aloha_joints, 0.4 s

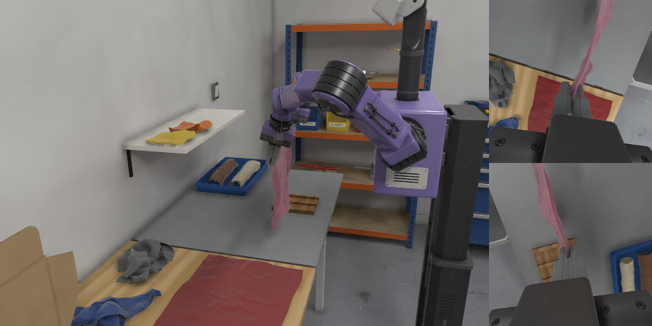R joints 98 53 100 126 -54 -106 19, 434 -120 324, 26 15 -95, 97 -5 26, 2. L joints 145 43 50 125 -48 -66 -4, 438 108 317, 26 -20 -95, -97 -4 -25, 6. Torso joints 805. Base. Camera 148 1323 732, 28 -90 -32, -96 -29 -3
[2.535, 0.750, 0.878, 2.186, -0.840, -1.151, -0.066, 0.06, 1.716, 0.928, 1.749, 2.198, -0.946, -1.856, 0.328, 0.02, 0.805, 0.000, 0.000, 0.000]

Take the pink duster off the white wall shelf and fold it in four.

[2.528, 0.760, 0.871, 2.195, -0.857, -1.133, -0.068, 0.03, 1.728, 0.919, 1.740, 2.197, -0.940, -1.872, 0.341, 0.00, 0.805, 0.000, 0.000, 0.000]
